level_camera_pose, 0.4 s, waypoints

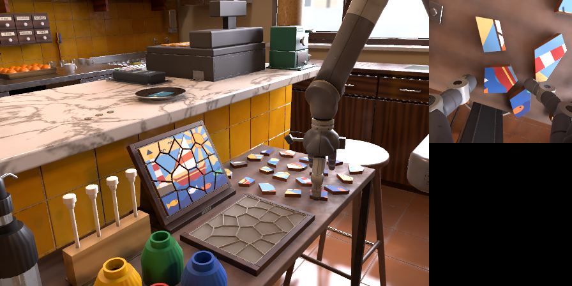R 293 482 987, 0 100 0, 34 0 94, 75, tips 0 -50 176, 30 124 157, 0 48 178, -30 124 157. Base. Camera 517, -1 33 94, 100 3 0
R573620497500600500534500594075t500500500i500500500m500500500r500500500 B500500500

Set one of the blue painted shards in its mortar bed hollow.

R573624497500600500534500594076m500501500
